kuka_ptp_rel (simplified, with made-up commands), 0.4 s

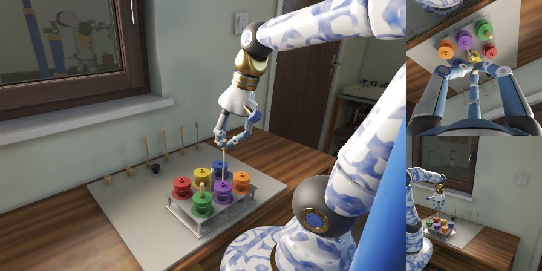R joints -9 -24 -14 128 5 65 -42, 325 -1 242, 19 16 -97, 78 57 25, 7, tips 0 -11 145, 10 6 145, -10 6 145. Torso joints 429. Base. Camera -76 410 522, 69 -59 -42, -65 -76 0

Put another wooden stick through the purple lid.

PTP_REL {A1 -0.05, A2 0.37, A3 -0.23, A4 1.60, A5 0.10, A6 -1.94, A7 -0.39}
GRIP(21.1)
